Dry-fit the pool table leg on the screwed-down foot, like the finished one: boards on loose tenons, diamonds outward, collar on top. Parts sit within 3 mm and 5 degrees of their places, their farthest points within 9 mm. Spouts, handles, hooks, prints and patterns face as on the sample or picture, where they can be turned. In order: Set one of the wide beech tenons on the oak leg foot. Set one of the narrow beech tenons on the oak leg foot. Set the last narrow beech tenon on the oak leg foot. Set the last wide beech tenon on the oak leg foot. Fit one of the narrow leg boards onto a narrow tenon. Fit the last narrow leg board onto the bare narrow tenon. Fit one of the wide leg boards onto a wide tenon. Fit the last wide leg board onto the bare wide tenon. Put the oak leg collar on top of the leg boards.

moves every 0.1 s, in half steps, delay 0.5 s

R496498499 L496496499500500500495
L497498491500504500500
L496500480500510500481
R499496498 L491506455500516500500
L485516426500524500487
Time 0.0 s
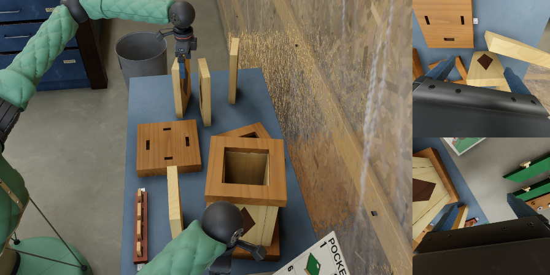C547 R505729356500600500488500401110e406692278 L477721550500600500512500599110e366689607

L481524406500530500500e536476479
L480530402500530500486e539472476
L477532399500528500500e541476475
L473534402500528500486e544480474
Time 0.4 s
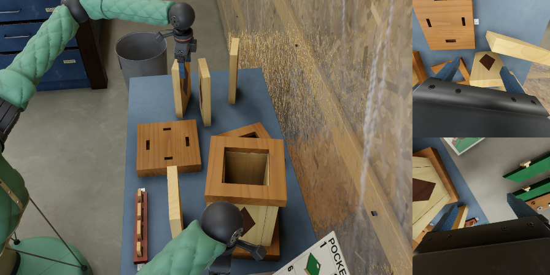C547 R505729356500600500488500401110e406692278 L476722547500600500517500599091e366688607

L470534405498530499500e544482474
L468534405498530499486e549498475
L466536406500528500500e554504473
L464538405500528500500e556496467
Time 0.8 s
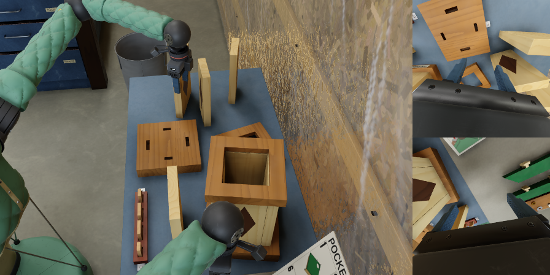C547 R505729356500600500488500401110e406692278 L472729524500600500540500592064e373684603

L465538403498530499500e555484463
L464536405498530499500
L463536407500528500500
L463538407500528500500
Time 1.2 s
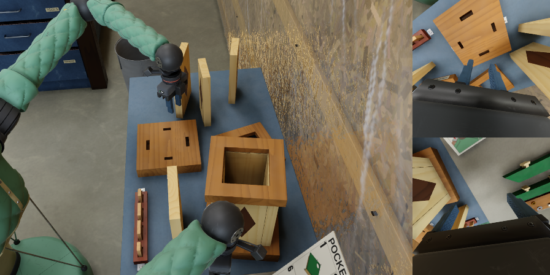C547 R505728356500600500488500401110e406691278 L467736507500600500557500582035e379682600

L464538405499530502500e567480445
L463536407499528502500e569482439
L463534407498528499500e568486435
L462536407498528499500
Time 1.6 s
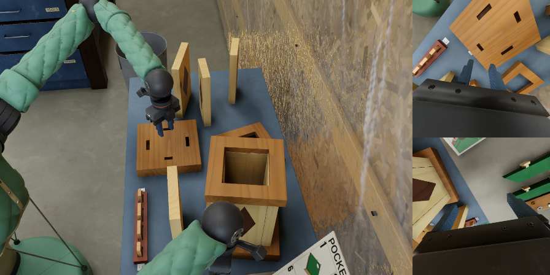C547 R505728356500600500488500401110e406691278 L459745486500600500573499568035e389680593

L463536407500528500500
L465536408500528500500e575500420
L465538408498528499500e570496415
L466538414498526499500
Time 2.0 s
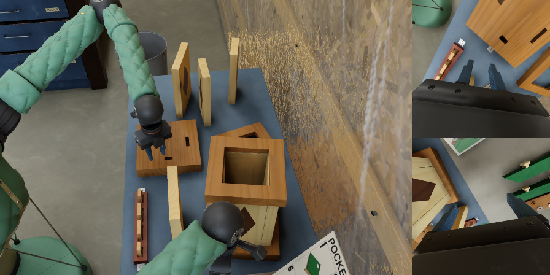C547 R505729356500600500488500401110e406691278 L451755464500600500588500548035e405675579

L470536428500524500500
L479534445500522500500
L487528467498518499500
L492520485498512499500
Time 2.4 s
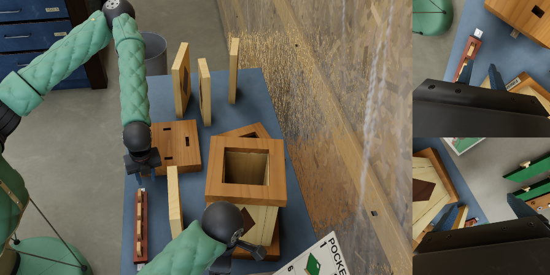C547 R505728356500600500488500401110e406691278 L444763446500600501595500531035e416674567

L495510496500506500500
L498502499
hold
hold
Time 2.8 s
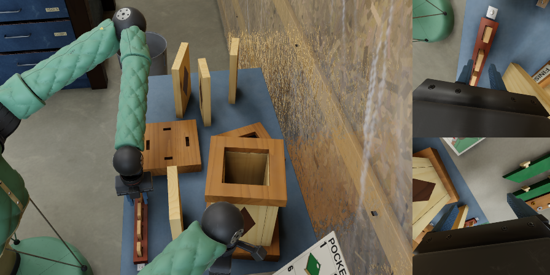C547 R505729355500600500488500401110e406691278 L439771432500600501599500514035e428675551

hold
hold
hold
L498496501
hold
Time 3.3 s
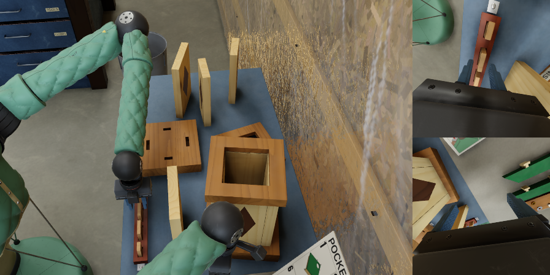C547 R505728355500600500488500401110e406691278 L439774431500600501600500510035e430676549

L498496501
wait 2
L498512499
L498528499e513518491
L498532499e514518488
L500526500498500499464
L500518500
L498506501500500500500
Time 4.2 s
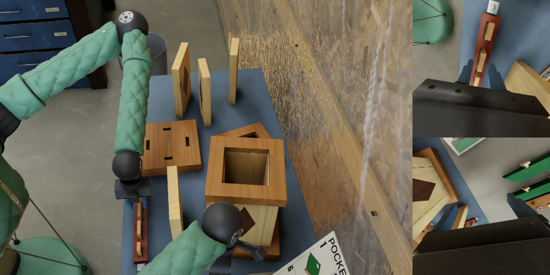C547 R505728356500600500488500401110e406691278 L439773431500600501600500510035e430676549

L498500499
hold
hold
hold
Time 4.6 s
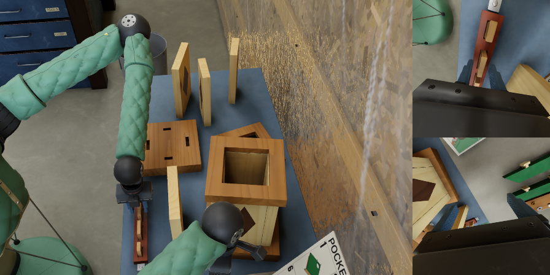C547 R505729356500600500488500401110e406691278 L439780431500600500600500510035e432679548

hold
hold
L498482501
L498460501
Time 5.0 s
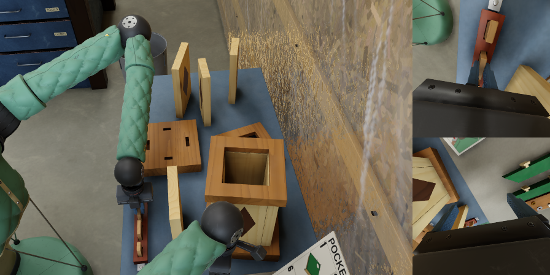C547 R505728356500600500488500401110e406691278 L439781431500600500600500510011e432680548

L498430506e484472512
L497410516e472464523
L497416543e458476550
L499438573e446496574
L498470596e439518590
L499494606e436534593
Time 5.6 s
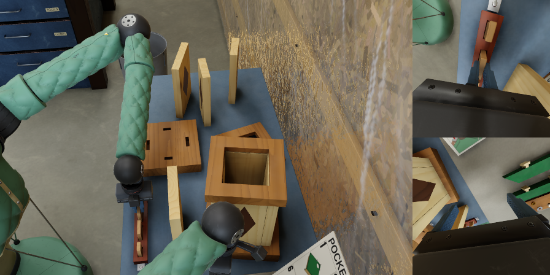C547 R505729356500600500488500401110e406691278 L439777431500600500600500510011e431678549

L498506610e432542592
L496506608e430544585
L496508608e424546584
L497508606e422548577
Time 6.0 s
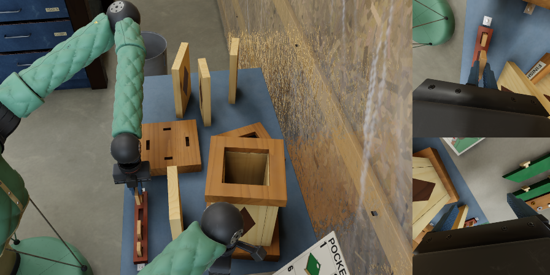C547 R505728355500600500488500401110e406691278 L439761440500600500600500510011e421672560

L498506608e417552573
L496502608e415554566
L496502601e417552558
L498504596e425552546
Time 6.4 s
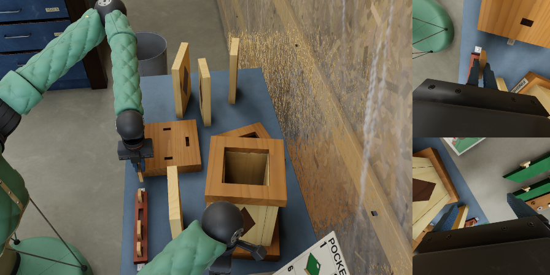C547 R505728356500600500488500401110e406691278 L439761463500600500600500510011e404680582

L499510579e442546532
L497518558e460532521
L499522531
L498518512
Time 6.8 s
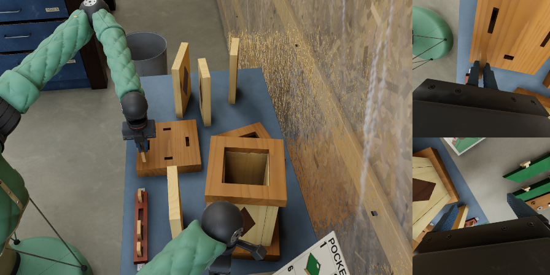C547 R505728356500600500488500401110e406691278 L438763489500600499600500510011e379694603

L498510501
hold
hold
hold
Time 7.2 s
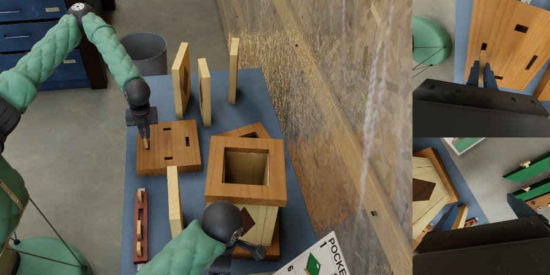C547 R505728356500600500488500401110e406691278 L438766504500600500600500510011e368702609

hold
L499496498
L499496496
hold
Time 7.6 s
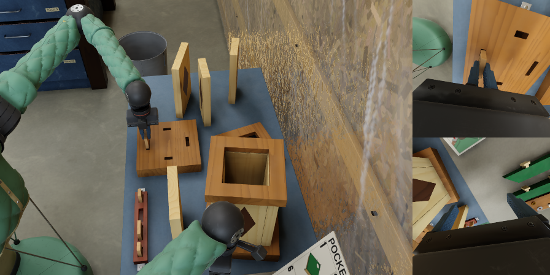C547 R505728356500600500488500401110e406691278 L438769506500600500600500510011e367703609

hold
hold
L498500499
L498502499
L498508499502498501500
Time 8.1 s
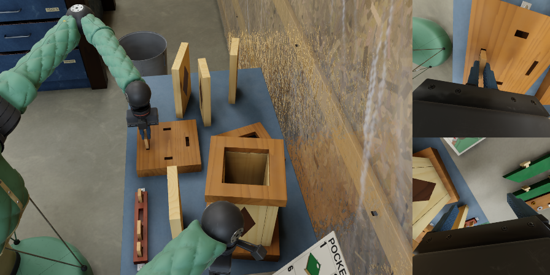C547 R505728356500600500488500401110e406691278 L438769505500600500600500510011e367703609

L498512499
L498512499500500500500
L498510499
hold
hold
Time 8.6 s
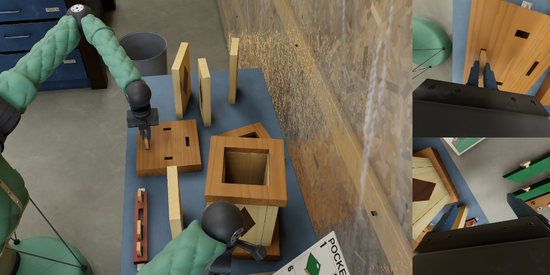C547 R505728356500600500488500401110e406691278 L438770506500600500599500510011e367703609

hold
L498514499
L496524499
L496530499
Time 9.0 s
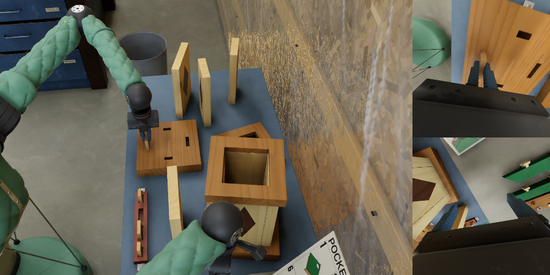C547 R505728356500600500488500401110e406691278 L438772506500600500599500511011e368704609

L496534499
L496534499
L497528497
L497520497
L496514499
